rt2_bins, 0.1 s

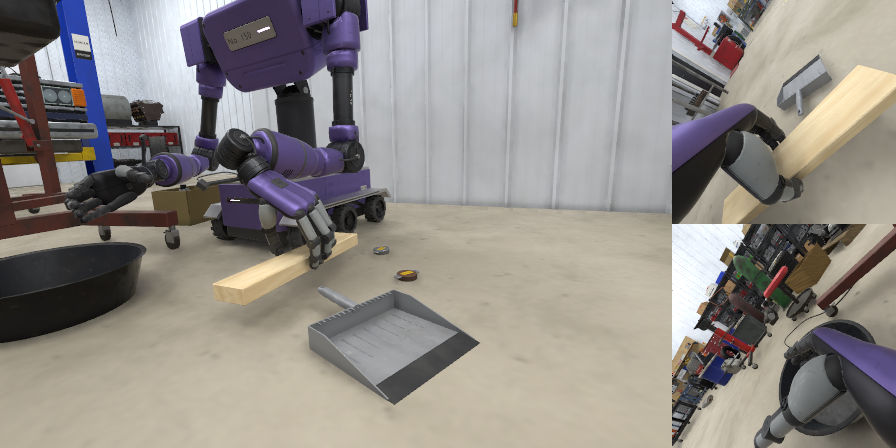R 784 -61 301, 34 93 -10, 92 -36 -18, 168, tips 26 -19 216, 37 182 218, 7 183 219, -22 184 213, -49 181 180. L 568 468 94, -20 -1 -98, 11 -99 -1, 83, tips 28 -29 218, 37 -138 220, 7 -138 219, -22 -138 212, -48 -153 191. Camera 1253 1109 371, -79 -58 -20, -58 81 -6

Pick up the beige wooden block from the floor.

0 128 128 128 128 128 128 0 128 128 128 128 128 128 128 128 128 128 128 128 128 128 128 123 135 130 127 128 116 152 127 127 128 128 128 128 128 128 128 128 128 128 128 129 128
